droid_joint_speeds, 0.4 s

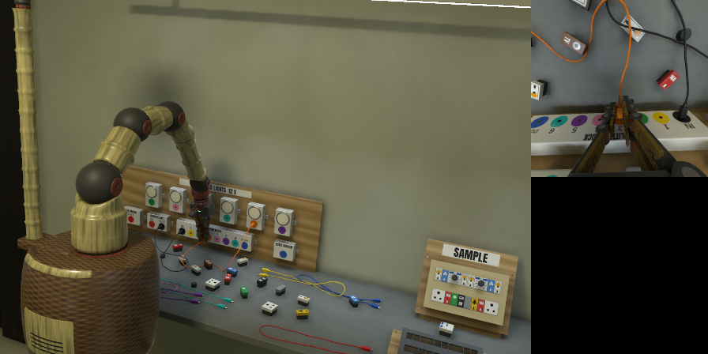R joints -2 49 30 65 -1 22 3, 772 24 86, 23 0 -97, 0 100 0, 11. Torso joints 433. Base. Camera -1093 -902 968, 91 32 -27, 35 -93 8

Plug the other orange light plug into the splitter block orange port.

[0.01, 0.08, -0.05, -0.09, 0.03, 0.08, -0.03, 1.00, 0.000, 0.000, 0.000, 0.000]
